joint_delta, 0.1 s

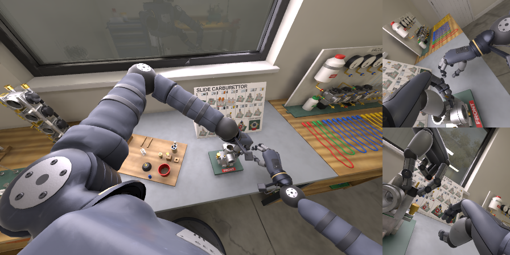R joints 46 43 -85 99 -61 -24 129, 566 -48 73, 50 51 -70, 63 34 70, 23, tips 15 28 124, 24 66 125, 6 66 126, -10 40 66, -21 39 60. L joints 93 32 -112 116 46 -51 69, 487 24 127, 0 0 -100, -83 56 0, 10, tips 20 -34 124, 23 -60 125, 6 -58 124, -9 -41 58, -21 -41 52. Torso joints 722. Base. Head 32 48. Camera 117 43 632, 56 36 -74, 54 -84 0

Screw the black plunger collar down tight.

R500500500500499500501500t499500500i500501500m499500500r500500500l500500500 L481484521508474419594503t500502500i500498500m500497500r500501501l500501501 B500500500
